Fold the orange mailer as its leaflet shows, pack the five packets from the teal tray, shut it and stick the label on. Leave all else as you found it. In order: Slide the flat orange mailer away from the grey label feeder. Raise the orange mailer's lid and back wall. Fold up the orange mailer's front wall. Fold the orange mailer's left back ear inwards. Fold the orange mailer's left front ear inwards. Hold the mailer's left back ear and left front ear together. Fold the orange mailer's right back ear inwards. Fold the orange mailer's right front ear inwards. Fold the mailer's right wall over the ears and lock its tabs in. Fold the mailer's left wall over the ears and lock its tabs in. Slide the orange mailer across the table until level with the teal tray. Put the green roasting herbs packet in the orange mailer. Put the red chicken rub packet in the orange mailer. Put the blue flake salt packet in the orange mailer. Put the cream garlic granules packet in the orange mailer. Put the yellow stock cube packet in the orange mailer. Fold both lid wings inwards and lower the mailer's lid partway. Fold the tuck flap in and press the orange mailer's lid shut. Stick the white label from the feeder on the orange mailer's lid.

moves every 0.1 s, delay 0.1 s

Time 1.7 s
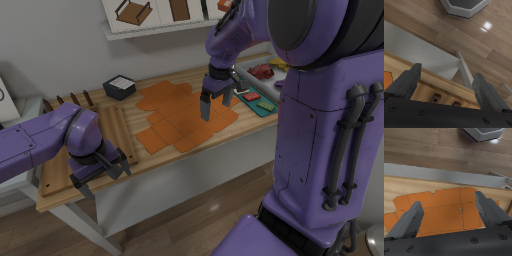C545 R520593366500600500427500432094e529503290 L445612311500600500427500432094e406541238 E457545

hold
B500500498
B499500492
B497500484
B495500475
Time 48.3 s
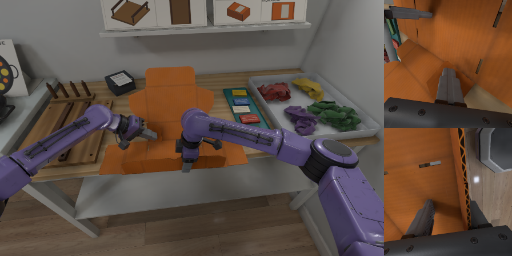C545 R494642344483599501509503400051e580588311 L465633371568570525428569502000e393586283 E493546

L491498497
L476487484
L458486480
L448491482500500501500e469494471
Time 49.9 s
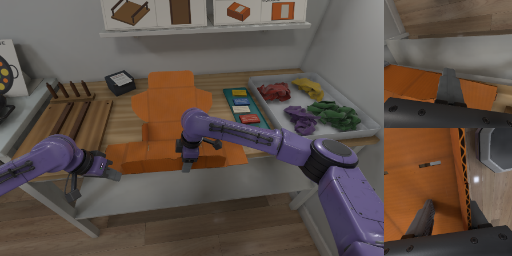C545 R494642345483599501509503400052e580588311 L440636326537591521408532524000e369577249 E493546

L515506528506519506500
L505505540506519505500
L501503546506519504500e515507531
L505501549506519504500e519507535
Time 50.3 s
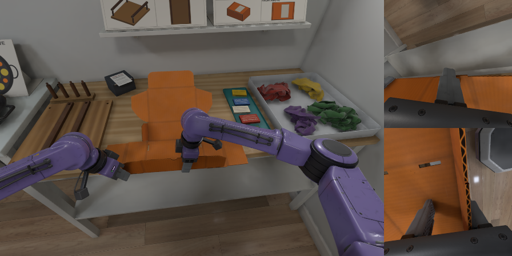C545 R494642344483599501509503400052e580588311 L445637332532593520414519547000e373578260 E493546

L515500546507519504500e522508536
L524500540507519504500
L532501529507519504500
L537501519507519504500
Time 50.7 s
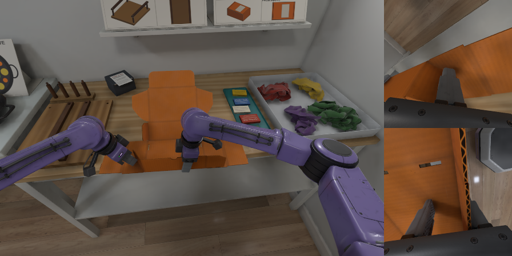C545 R494642344483599501508503400051e580588311 L449637344532593519425513565000e379580269 E493546

L539502508507519504500
L539502497507519503500e514504515
L535503488507519503500e509507508
L529503483507519503500
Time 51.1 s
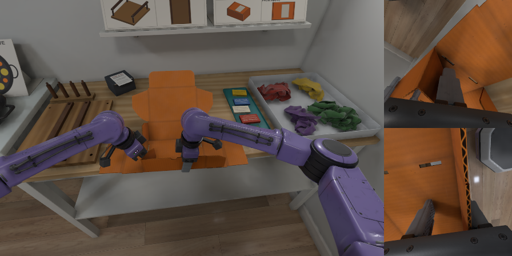C545 R494642344483599501508503400052e580588311 L462636348532593519441503581000e386580277 E493546

L519503484506519504500
L509503490506519504500
L489503508506518504500
L469502523506518504500
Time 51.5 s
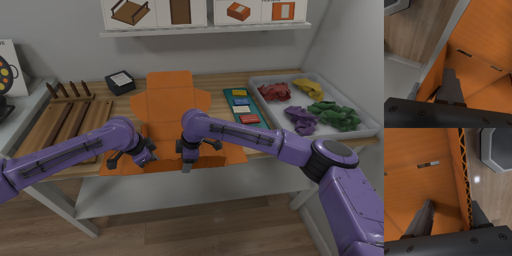C545 R494642344482598502509504400054e580588311 L469637342532593519464493593000e387582278 E493546

L452501523507518504500e487504485
L447498513506518503500
L459481503504513502500
L475461501
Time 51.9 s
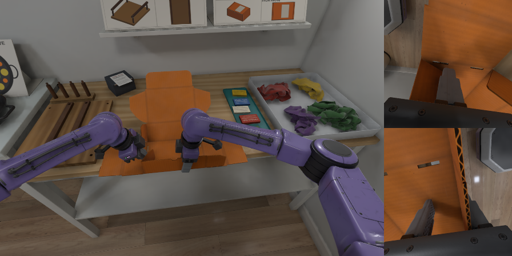C545 R494642344483598502509503400052e580588311 L455636348533593519485485598000e382582272 E493546

L491446504500502500500e495479497
L502444508498501498500e504479508
L518457519494501494500e518487523
L533473530491502490514e532494536
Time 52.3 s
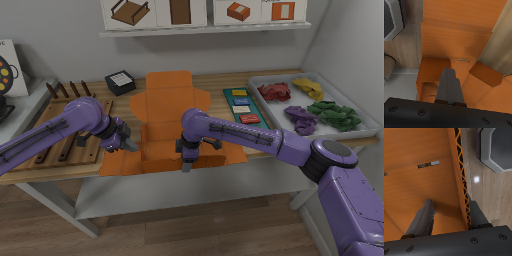C545 R494642345483598502509503400052e580588311 L451621348533592519489484598000e381577272 E493546

L543491538489503488508e542503541
Re499508498 L543505542490503488500
L529524540493502491500
L513542538
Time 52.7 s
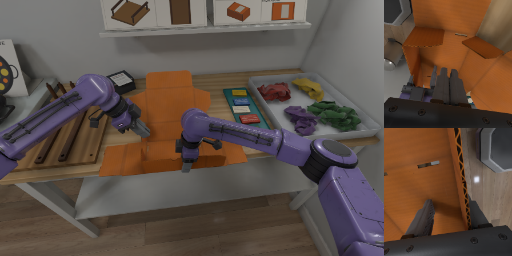C545 R494642344483598502509503400052e580588311 L463614358545589508491496599006e393576284 E493546

L501553535
L495555532500499499500
L495541523
L497524513
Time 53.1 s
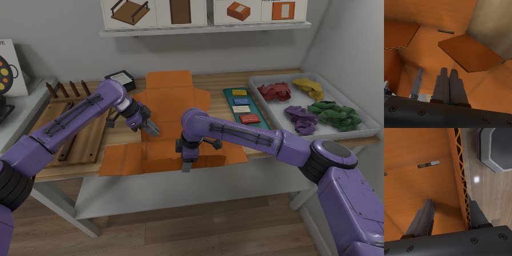C545 R494642345483598502509503400052e580589311 L466628370549587504492500600006e405582291 E493546

hold
hold
hold
L499503503
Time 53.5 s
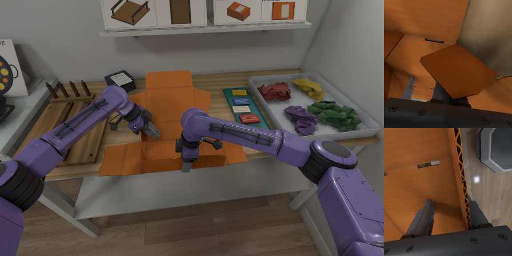C545 R494642345483598502509503400052e580589311 L466633372549587505491500600006e408584292 E493546

hold
L499503504
L498504504
hold
L499503503
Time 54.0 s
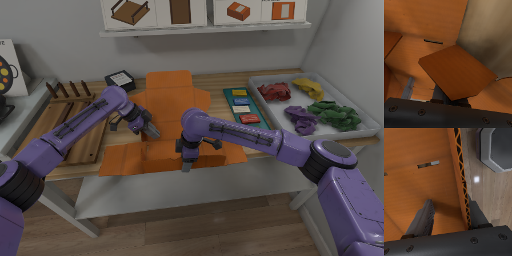C545 R494642345483598502509503400052e580589311 L465634373549587505491499600006e408584292 E493546

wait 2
L498509505499499500500
L497516506499498500500
L499517499
L503512489500499500510e487508492
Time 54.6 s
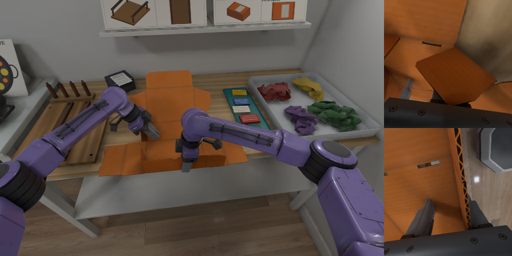C545 R494642345483598502509503400052e580589311 L465636373549587505490500599006e408585293 E493546

L506511481e481509488
L506513479499500500514
L507513478499500499500
L507513478499500499515
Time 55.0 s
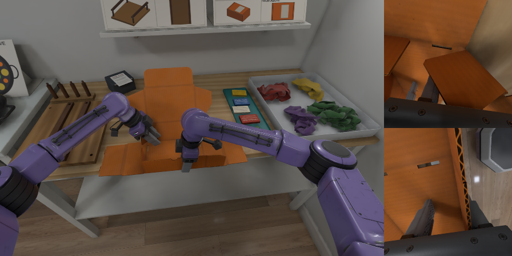C545 R494642345483598502509503400052e580589311 L466637368548588506489498599029e403586290 E493546

L507512477
L506511478498499498516
L507510477
L507509479498500498514e488505490
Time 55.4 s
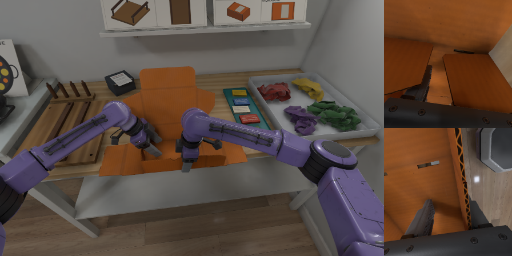C545 R494642345483598502509503400052e580589311 L469639360548588507489498599060e397587286 E493546

L505509485e492507492
R500511501 L502510492
R500504501 L501515497
R500493501496500500522 L501518500
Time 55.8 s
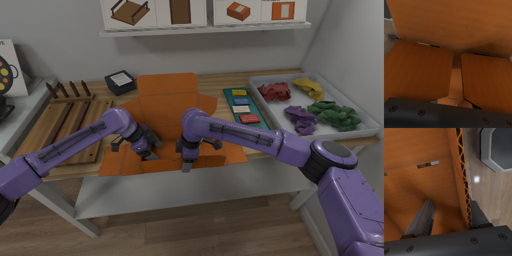C545 R494642344483598502509503400053e580589311 L470640354548587506489500599073e395588284 E493546

R500472502e500486503 L500518500
R500450502e501476504 L500518500500500499505
R502438503498502501500e502470504
R505439504497504501500e506466502
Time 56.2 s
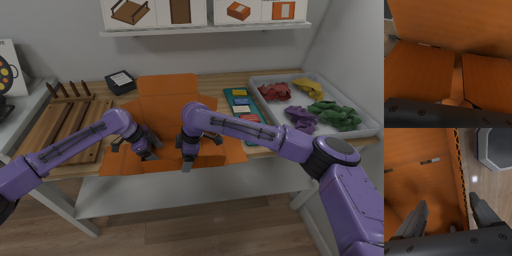C545 R494634344482598500509501400075e580585311 L470640354548587506489500599075e394587284 E493546

R514454506495509503500e514475498
R522472509493514506500e524487493
R529489511491518507500e530499489
R531497512490520508500e531505487
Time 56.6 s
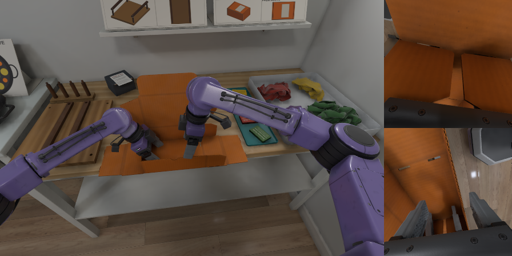C545 R498617345479598497500497400075e584576311 L470640354548587506489499599077e395587284 E493546

R532501512490520508500 L500518499500500499503
R531502512490520508460 L500518499500500499503
R530502513491520508460 L500518499499500499503
R528502513491520508460
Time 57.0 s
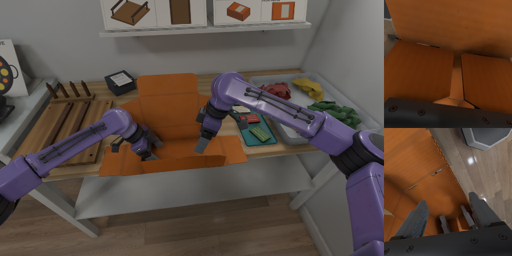C545 R509616348468594493477485404061e595578306 L470641354548587506489499599078e394588283 E493546

R526502513491520508465 L501518498499500499497
R524502513490520508500
R524502513490520508500e520505485
R524503514490520508500e519508484
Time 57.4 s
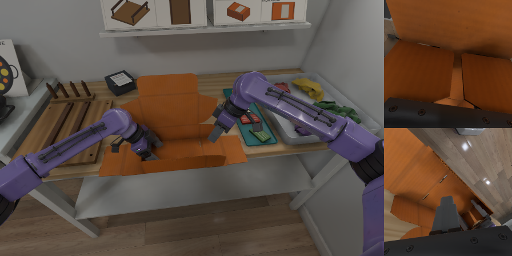C545 R519616352456589492455471415000e605579300 L470641354548587506489499599077e394588284 E493546

R524503514491520508500
R523503514491520508500
R518508515491520508500
R513513517491519508500
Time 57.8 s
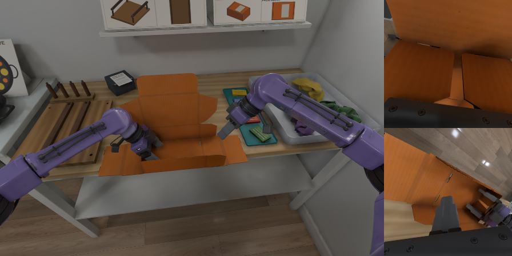C545 R527616356447585494442459430000e609580296 L470640354548587506489499599077e394587283 E493546

R510519518491519508500
R509520519491519508500
R509521519492519508500
R509521519492519507500
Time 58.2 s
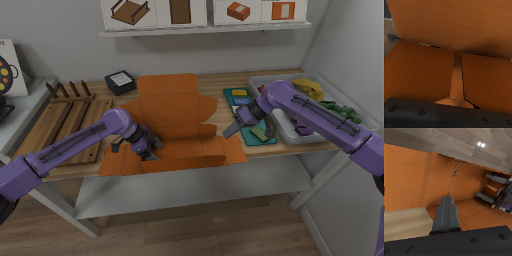C545 R531622361437578500432445451000e612583292 L470640354548587506489500599077e394587283 E493546

R508521520492519507500
R507521523492518507500e499512498
R503521532492517507500
R497521541493515507500
